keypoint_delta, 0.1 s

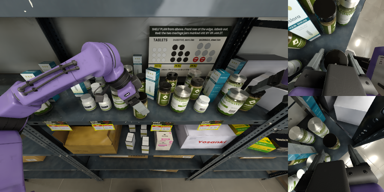R 446 210 263, 25 81 53, 85 8 -52, 76. L -7 267 274, 49 87 12, 23 0 -97, 76. Base. Head 0 40. Camera 1551, 0 64 77, 100 0 0

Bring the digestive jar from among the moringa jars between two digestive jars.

R497501508507499501503500494 L495493497503499505500497504 B500500500
